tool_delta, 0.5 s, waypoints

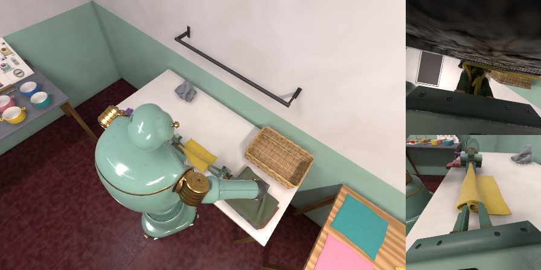R 128 1235 479, -71 36 60, 55 -24 80, 21. L -61 1262 618, 72 35 -60, 64 0 77, 19. Base. Camera 1288, 5 86 51, 100 -6 0

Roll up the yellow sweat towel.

R557513500496511500518 L500500500500500500496
